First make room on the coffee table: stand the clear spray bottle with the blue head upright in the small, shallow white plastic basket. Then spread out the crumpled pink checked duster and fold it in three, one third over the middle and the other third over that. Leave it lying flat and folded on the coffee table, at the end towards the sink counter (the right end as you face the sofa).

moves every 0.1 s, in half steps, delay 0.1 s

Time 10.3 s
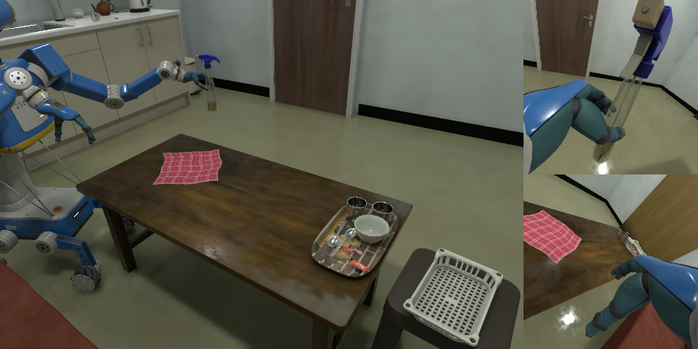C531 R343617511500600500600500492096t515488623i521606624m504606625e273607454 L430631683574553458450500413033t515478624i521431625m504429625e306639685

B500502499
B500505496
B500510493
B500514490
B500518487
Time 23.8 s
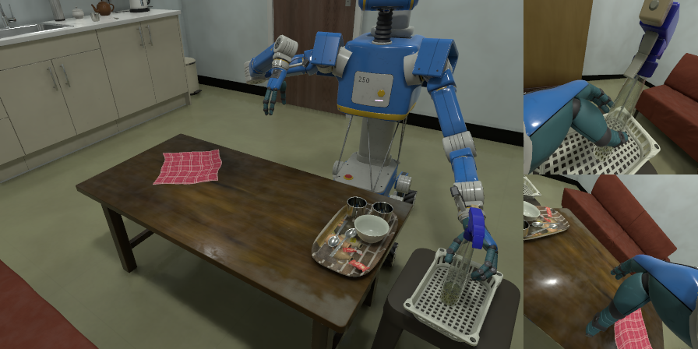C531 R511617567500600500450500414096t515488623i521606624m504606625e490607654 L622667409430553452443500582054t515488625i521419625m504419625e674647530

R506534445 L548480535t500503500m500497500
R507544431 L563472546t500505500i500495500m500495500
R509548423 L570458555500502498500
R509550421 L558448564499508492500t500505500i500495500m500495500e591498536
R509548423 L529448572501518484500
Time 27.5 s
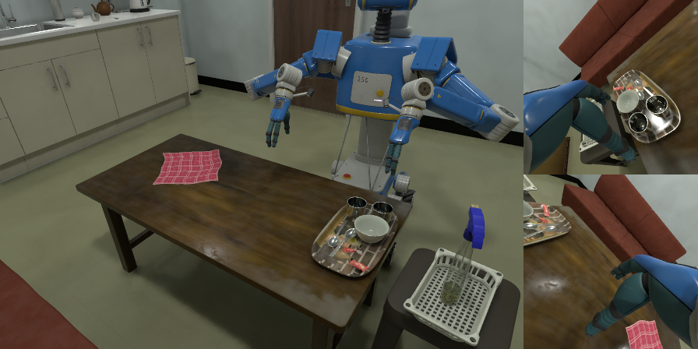C531 R512636541500600500450500413096t515488623i521606624m504606625e490618633 L598636491500600500550500587096t515512623i521394624m504394626e687618520

B496472503
B495467504
B494461504
B493456504
B493452505
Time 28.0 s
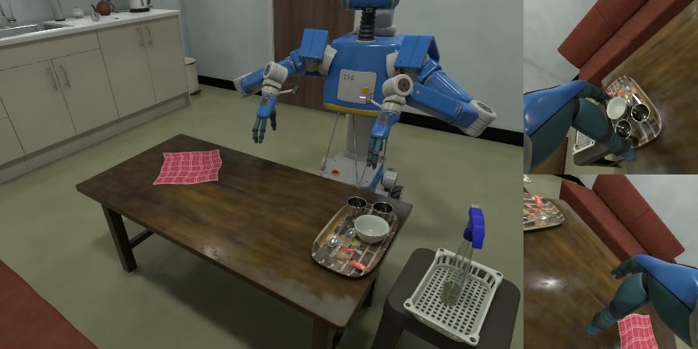C531 R497636551500600500451500413096t515488623i521606624m504606625e475618644 L585636503500600500548500587096t515512623i521394624m504394626e674618533

B492448506
B491444506
B491440506
B491437507
B490435507
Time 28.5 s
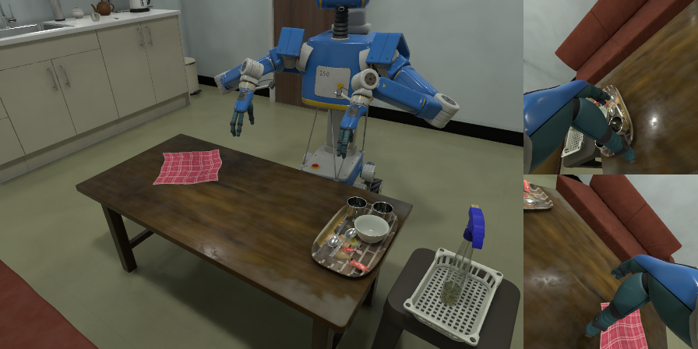C531 R475636568500600500453500412096t515488623i521606624m504606625e450618660 L563636521500600500546500589096t515512623i521394624m504394626e652618554

B490432507
B490430507
B489428507
B489427508
B489427508
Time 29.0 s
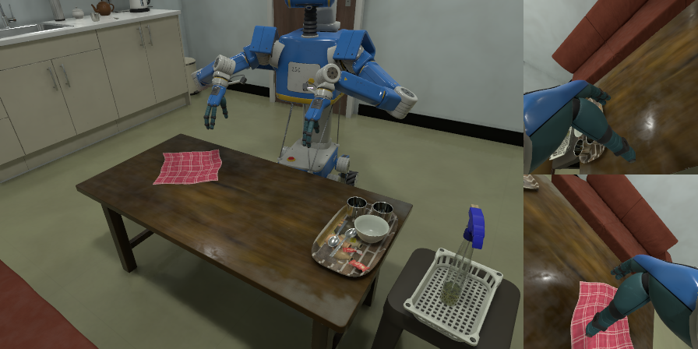C531 R449636586500600500455500411096t515488623i521606624m504606625e426618675 L539636541500600500544500590096t515512623i521394624m504394626e629618573

B489427508
B489428507
B490429507
B490430507
B490431507
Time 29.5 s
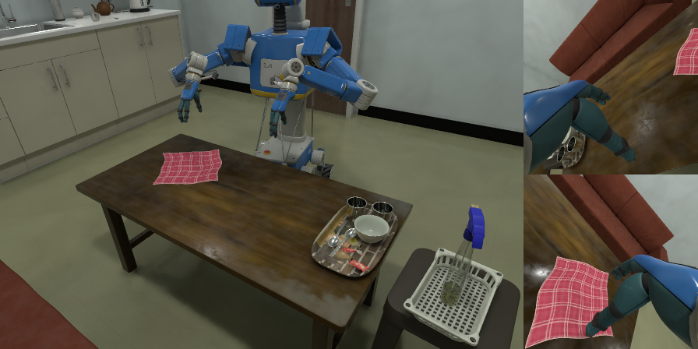C531 R416636607500600500458500409096t515488623i521606624m504606625e387618697 L507636566500600500541500591096t515512623i521394624m504394626e594618603

B490433507
B490435507
B490439507
B491443506
B492447505
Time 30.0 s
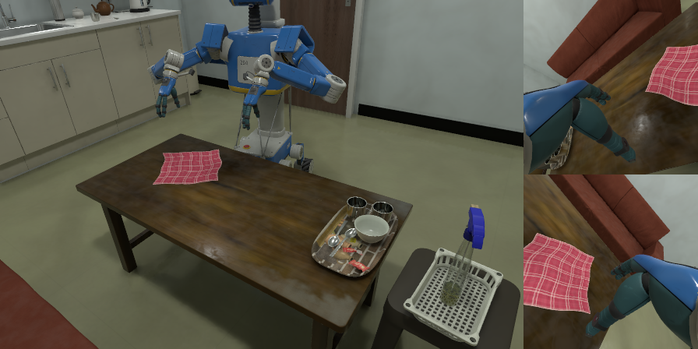C531 R392636622500600500460500408096t515488623i521606624m504606625e364618710 L484636583500600500539500592096t515512623i521394624m504394626e573618620

B493451505
B494456505
L504498500 B494460504
B494465504
B495470503
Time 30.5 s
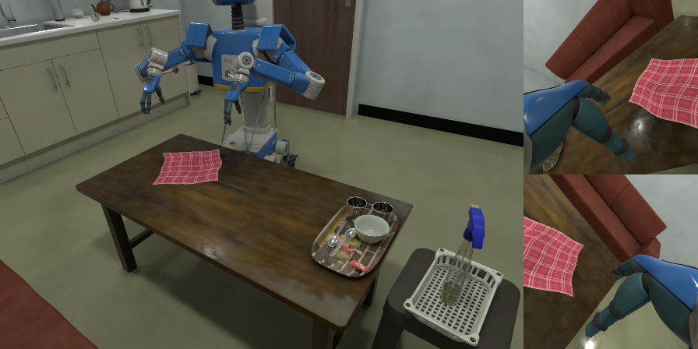C531 R373636634500600500462500408096t515488623i521606624m504606625e342618721 L465636596500600500538500593096t515512623i521394624m504394626e552618635

B496475503
B498482502
B498488501
B499493500
B500496501
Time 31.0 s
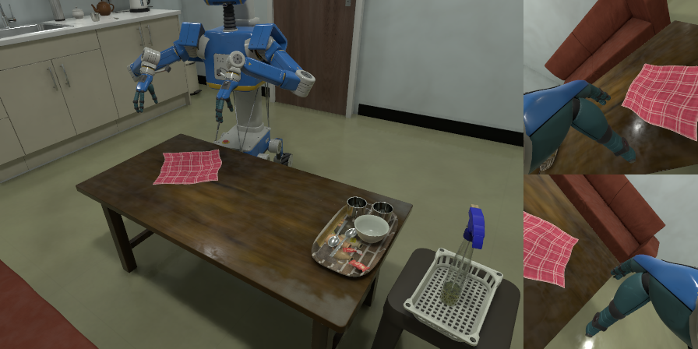C531 R364636639500600500463500407096t515488623i521606624m504606625e331618727 L457636601500600500537500593096t515512623i521394624m504394626e543619643

B500496504
R502498500 B500491509
B500484514
B500478519
B500473524
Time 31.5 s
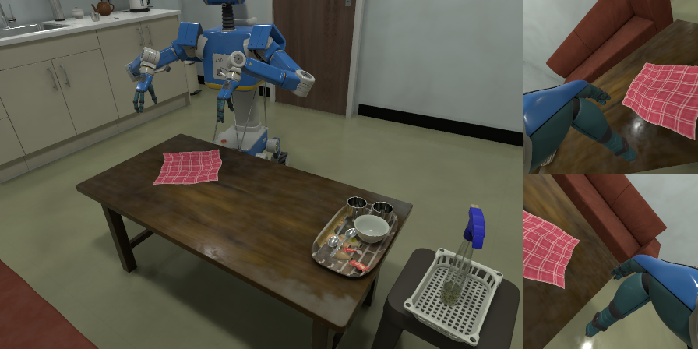C531 R364636637500600500466500406096t515488623i521606624m504606625e326618724 L458636603500600500533500594096t515512623i521394624m504394626e541618648

B500469529
B501464533
B501459537
B501454542
B502451545
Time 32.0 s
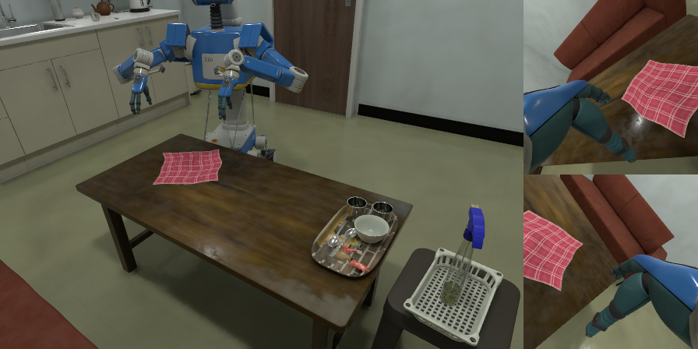C531 R360636632500600500479500402096t515488623i521606624m504606625e311618713 L458636611500600500521500598096t515512623i521394624m504394626e534618666

B502446549
B502442552
B502439555
B503436558
B503434560
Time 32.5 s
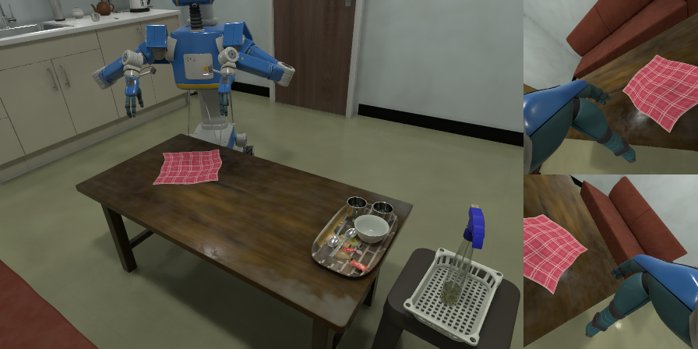C531 R355636623500600500499500400096t515488623i521606624m504606625e291618693 L455636622500600500501500600096t515512623i521394624m504394626e519618691

B503431563
B504429565
B504428566
B504427566
B503426567
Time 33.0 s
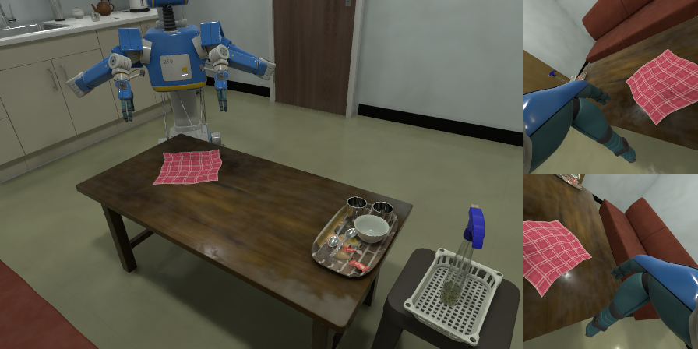C531 R352636611500600500523500403096t515488623i521606624m504606625e274618663 L449636634500600500476500597096t515512623i521394624m504394626e495619717

B504425568
B504425568
B504427567
B504428565
B504428565
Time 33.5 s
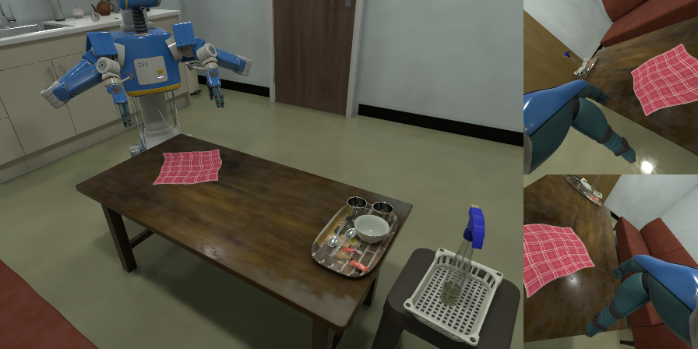C531 R352636598500600500547500412096t515488623i521606624m504606625e263618629 L440636645500600500453500588096t515512623i521394624m504394626e463619736

B503430564
B503433561
B503435559
B503438557
B502441554
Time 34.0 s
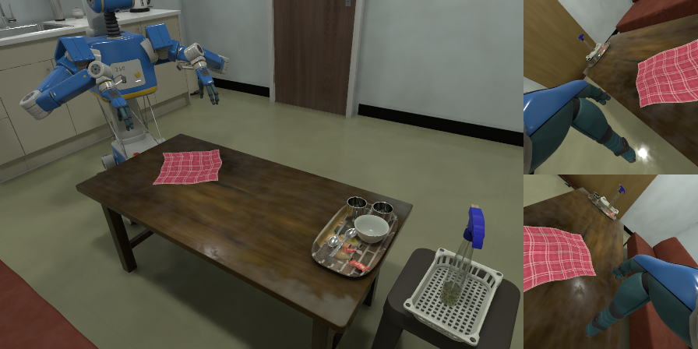C531 R355636586500600500566500425096t515488623i521606624m504606625e261618596 L430636652500600500434500575096t515512623i521394624m504394626e432619747

B502444550
B502449546
B501453543
B501457539
B501462534
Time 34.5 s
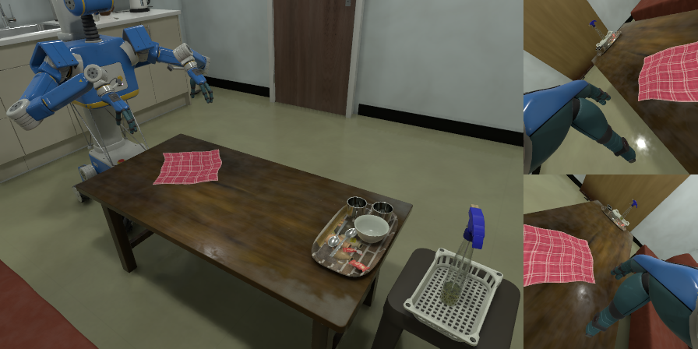C531 R359636578500600500578500437096t515488623i521606624m504606625e265618572 L421636656500600500422500562096t515512623i521394624m504394626e407619750

B501467531
B500472526
B500477521
B500483516
B500488511
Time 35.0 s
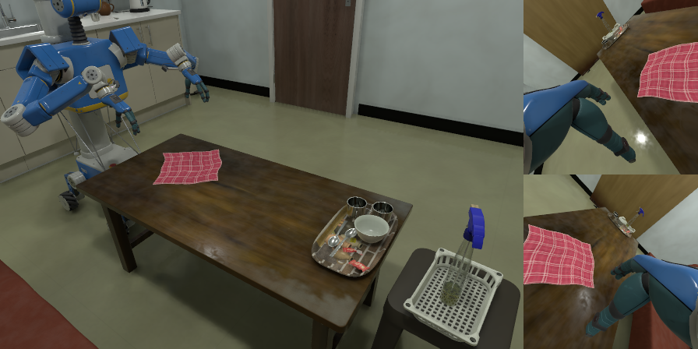C531 R361636575500600500583500444096t515488623i521606624m504606625e268618561 L417636658500600500417500555096t515512623i521394624m504394626e395619750

B500493506
hold
hold
hold
Lm500501500
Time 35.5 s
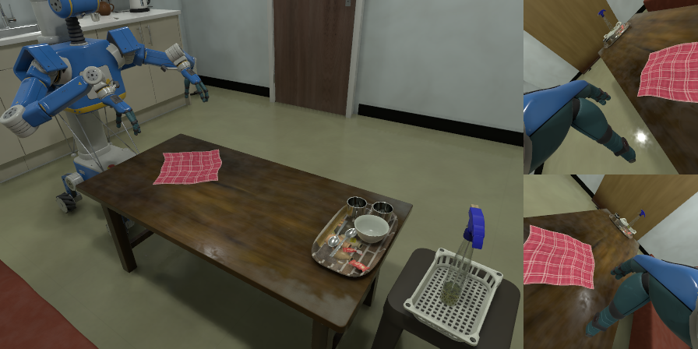C531 R362636574500600500584500445096t515488623i521606624m504606625e269618558 L416636658500600500416500554096t515512623i521394624m504394626e392618750

Li498500500m500514500
Li496500500m500541489
Li495501500m501556466
Li496501500m502547452
Lm502523461
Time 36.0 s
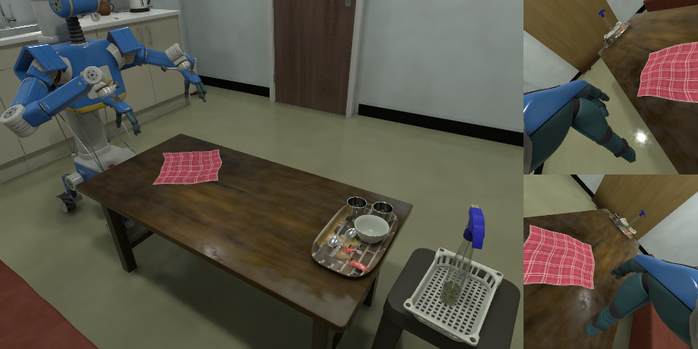C531 R362636574500600500584500445096t515488623i521606624m504606625e269618558 L416636658500600500416500554078t515512623i517394624m505443605e392618749

Li499500500
Lm501501493
hold
Rm500499500
Ri498500500m500488501
Ri496500500m500457488
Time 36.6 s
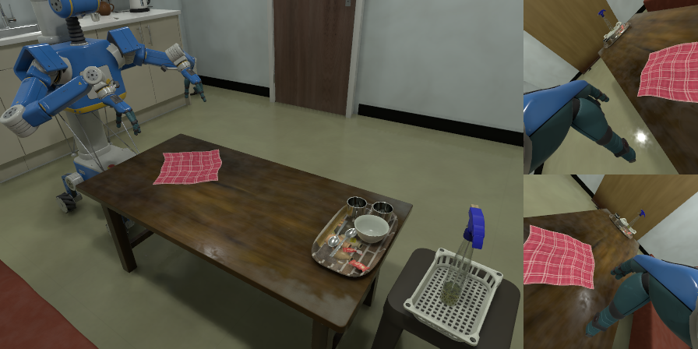C531 R362636574500600500584500445096t515488623i521606624m504606625e269618558 L416636658500600500416500554072t515512623i516395624m507456575e392618749

Ri495500500m501442464
Ri496500500m502454454
Rm502478464
hold
Rm500498493
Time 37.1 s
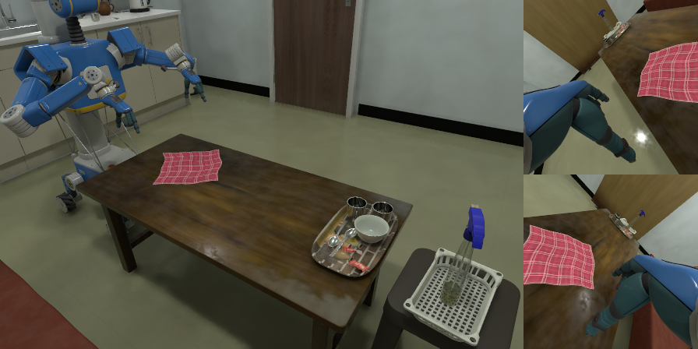C531 R362636574500600500584500445072t515488623i516605624m506545581e269618558 L416636658500600500416500554072t515512623i516395624m507456575e392618749

Rm500499495
R500500500500498500500t500501500i500499500m500500496 L496500498500498500500t501498501i500502501
R506508498500496500500 L491508491500496500500t501493502i500507502m500500498
R512516493500492500500t500502501i500495502 L483516479500492498500t500499500i499502500m500500499
R517526489500486498500t500503501i500498501 L476526470500486498500t500498500i500501500
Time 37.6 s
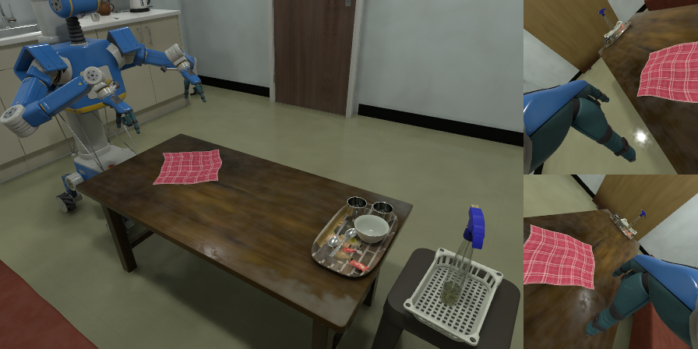C531 R363637574500600500585500447070t515489623i516604624m506544574e269619559 L415637657500600500415500553066t516509624i516399625m507456574e392620747

R521532487500484498500t500505501i500495501 L472532464500484498500t500498501i500502501
R523534486500482498500t500505501 L469532460500484500500t500491502i500509502m500500499
R523534486500482498500t500505501i500496501 L469534460500484500500t500495501i500506501m500500501
R523534484500482498500t500510502i500491502m500500499 L469534462500482498500
R523534484500482498500t500503500i500496500m500500501 L469534462498482498500i500501499
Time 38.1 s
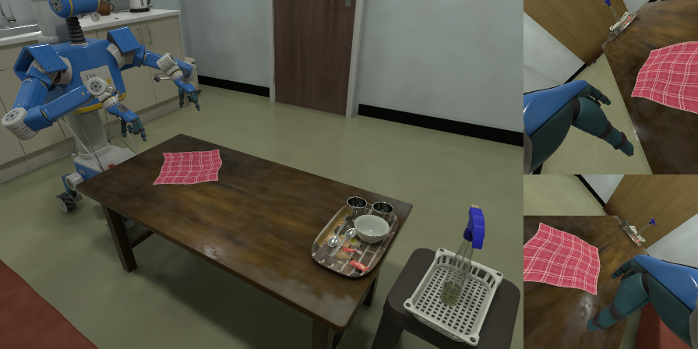C531 R368646570501600500592500460061t515495625i516598626m506544574e268622560 L408646648501600500408500540058t515503625i515405626m507456574e392626735

R523534486498484498500t500503499m500500501 L469534460498482498500
R523534486498484498500i500501499 L469534460500484500500t500494499i500503499
R523534486500482498500t499502499i499498499 L469534462500484500500t500499500i500501500
R521534487500482498500t499505500i499496500m500500499 L471534462500482498500t500498500i500506500m500500499
R521534487500482498500t500506500 L471536462500482498500t500498499m499500500
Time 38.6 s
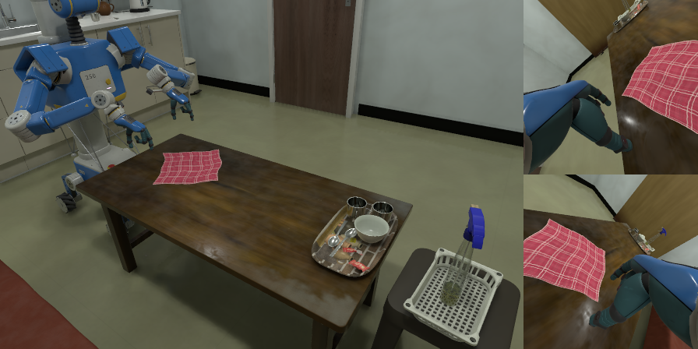C531 R374654567501600500596499473053t515500624i516593626m506544575e269625561 L402654639501600500404501527053t516499625i515408625m507456574e390631725

R523532486500484498500t500506500i500495500 L469534462500484498500t500492499
R525532486500484498500t500505500 L469534462498484498500t500492499i500504500e483516449
R523532486498482498500t500505500i500496500 L469534462498482498500t500491500i500505500
R523534486498482500500t500505500i500495500 L471534462500482500500t500496500i500505500
R523534486500484500500t500505500 L471534462500484500500t500496500i500505500m501500500
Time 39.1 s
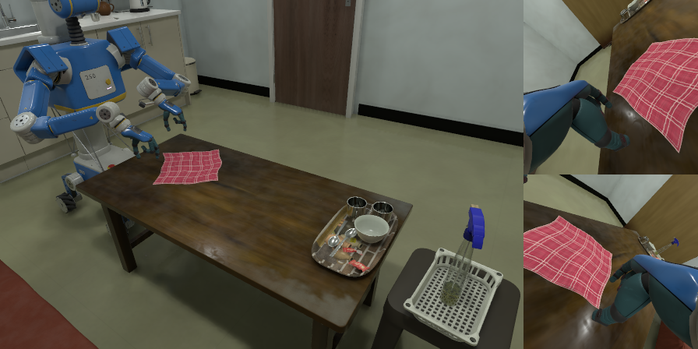C531 R381664563502600500599498489041t515508624i515586626m506544574e274627563 L394665628503600500401503511040t516491625i515416625m506456574e384637709

R523532486500484498500t500504500i500496500 L471534462500484498500t500497500i500505500
R523534488500482498500t500504500i500495500 L470536464500484498500t500497500i500505500
R521536489500484498500t500503500i500495500 L472536464498484500500t500497500i500505500
R519540491500486498500t500503500i500495500 L476540468498486500500t500497500i500505500
R517548491498488498500t500503500i500495500 L480548473498488500500t500496500i500504500
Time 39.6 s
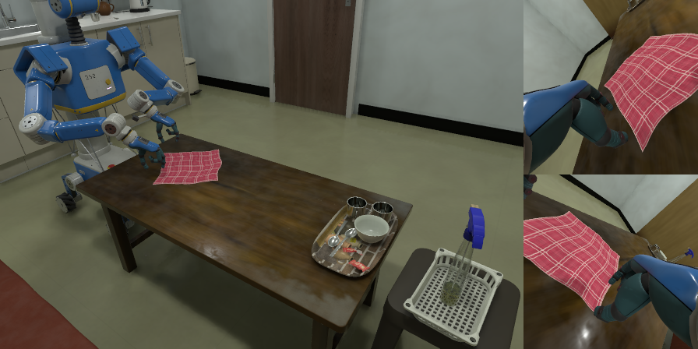C531 R386673559503600501600497503033t515514624i515580626m506544574e279629565 L387673619503600500400503498033t516487625i515422625m507456574e377641699

R512550495498492500500t500504500i500495500 L485552483500492498500t500496500i500504500
R504548498t500504500i500495500 L492548495t500496500e485510493
R500536500t500504500 L498538500t500496500
R498522502t500501500 L500522502t500499500i500501500
R500508502t501508499i501491498m500500499 L500510502t500494499i500507499m500500499
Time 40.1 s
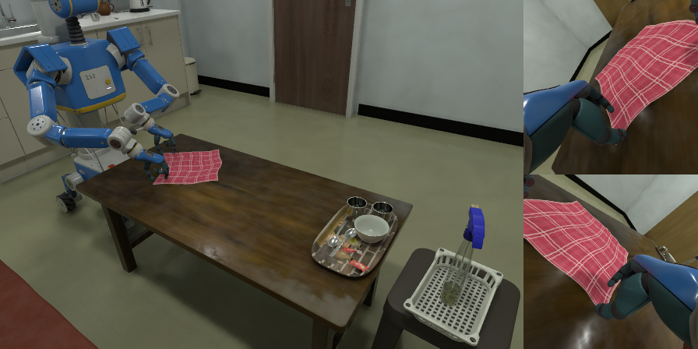C531 R389686558503600500600497508024t515519624i515573626m506544574e283633569 L384686615504600501400504491025t516481625i516428625m507456574e372644695

R498502502t500502500i500499500m500500501 Lt500498500i500502500m499500500
Rt500505499i500496499m500500499 Li500499500
Rt500499501i499504501m500500501 L502502502t500499500
Lt500498500
hold
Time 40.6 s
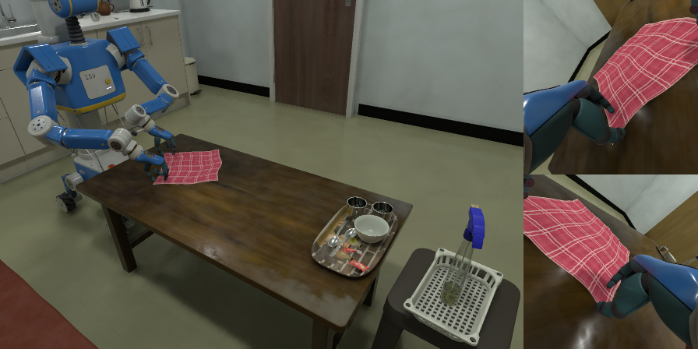C531 R388686558503600500600497508019t515522624i515569625m506543573e283633569 L384686615504600500400504492023t515480624i516429625m506456574e372644695

R500500500i500501500
R502500502t500501500i500499500 L502500504t500495500i499503500
R504500502t501505499i501494499m500500499 L504500504t500496500i500503500
R504500502t501509498i501491498m500500497 L508500503t500492499i500507499m501500497
R506500502t501512498i501490498 L508500503t501489498i501510498
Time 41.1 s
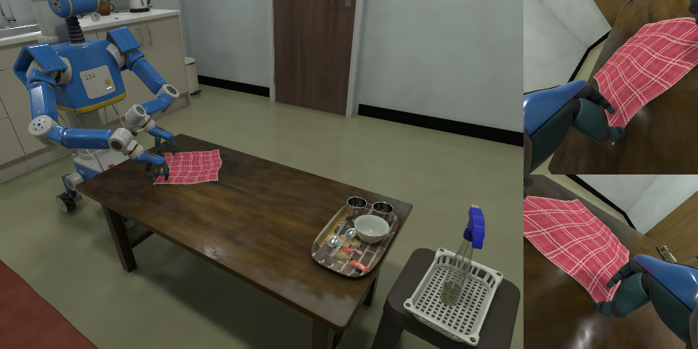C531 R389686558503600500600497508015t515525624i516567625m506543573e283633569 L384686615504600500400504492019t515477624i516431625m506456574e372644695

R506500504t500507499i500495499m500500497 L508500503t501492498i501507498m500500497
R508498503t500506499i500496499m500500497 L508500503t501492499i501507499m500500497
R506498502t500505499i500496499m500500497 L508498501t500494499i500505499m500500497
R506498502t500505499i500496499m500500497 L508498501m500500497
R506496502t500504499i500496499m500500497 L506498502t500495499i500504499m500500497
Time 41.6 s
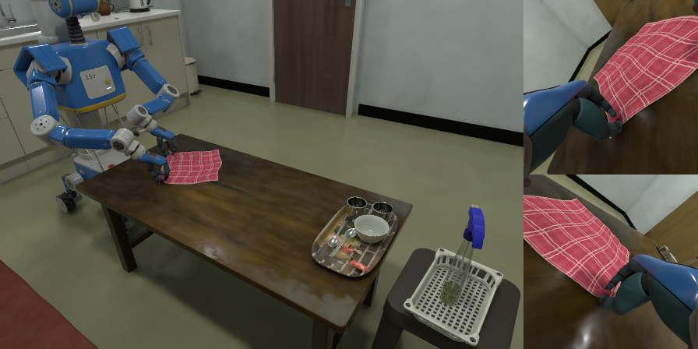C531 R391687558503600500600497508002t516534622i516559623m506543568e285633570 L386687615504600500400504492002t516466622i516441623m506456568e372644696

R508496503t500503500i500497500m500500497 L506498502m500500497
R506496502t500503500i500497500m500500497 L506496502t500497500i500503500m500500497
R504496502t500503500m500500497 L506496502t500497500i500503500m500500497
R504496502t500503500i500497500m500501498 L504496502
Rt500503500i500497500m500501498 L502498502t500497499i501503499m500499498
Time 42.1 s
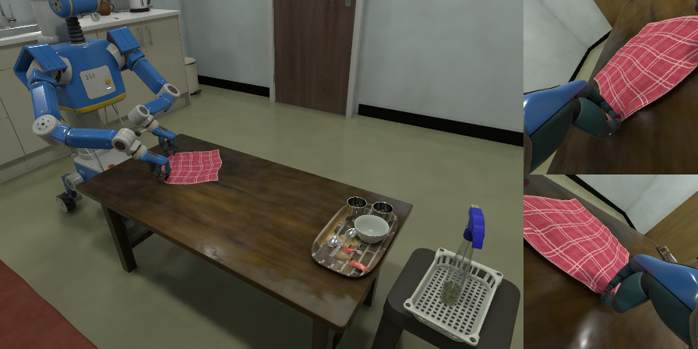C531 R392687558503600500600497508000t516538622i516555623m506544564e287633570 L388687615504600500400504492000t516462622i517445623m507456564e373644696

Rt500503499m500501499 Lt500497499i501503499
Rt500504499i501496499m500501499
Ri501495499
Rt500504499
R500494502 L500492502
R498484502t500505499i500495498 L500484502
R498474502 L500474502
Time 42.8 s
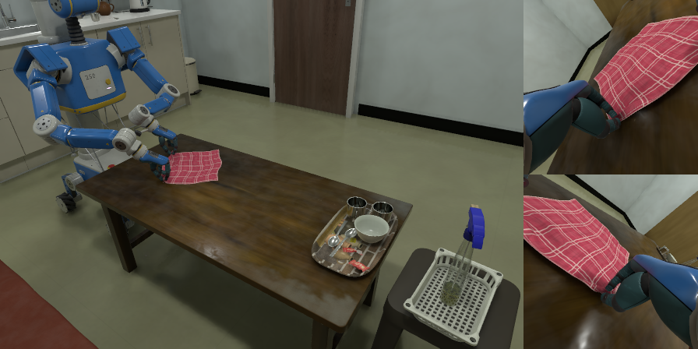C531 R393686558503600500600497508000t516539623i517555624m507545562e287633570 L388686615504600500400504492000t516461622i517446623m507455563e373644696

R500468500 L500470502
R500474500t500506498i501494498 L498476502
L498486502
hold
R500496502
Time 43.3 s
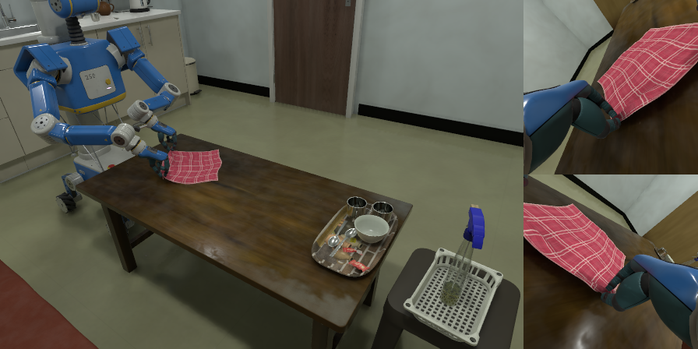C531 R392681558503600500600497508000t516540623i516555624m507545562e286631569 L388681615504600500400504492000t516461622i517446623m507455563e374642696

hold
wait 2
R489496509500504500500 L499496508500504502500
R473494518500510500500 L495496516500510502500
R452492531500518502500 L492492531498518502500
R437490540500524504500 L487492539498524504500
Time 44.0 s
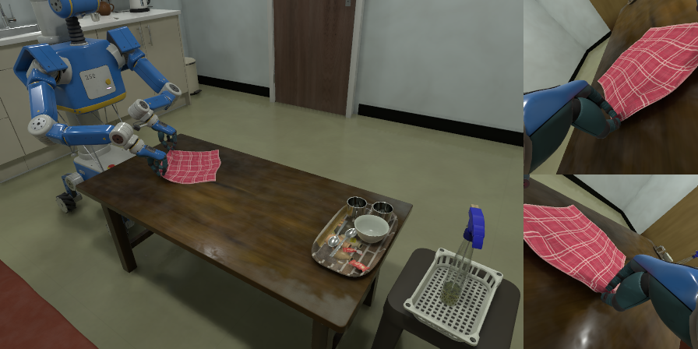C531 R389681560503600500600497504000t516540623i516555624m507545562e283632568 L387681617503600500400503496000t516461622i517446623m507455563e375643698

R429490547500528504500 L485490545500528504500
R427492549500530504500e435510492 L485494545500530504500e524496561
R429494551500530502500 L487494543500530502500
R430496555500530502500 L489498543500530502500
R432498557500530502500 L489498541500530502500
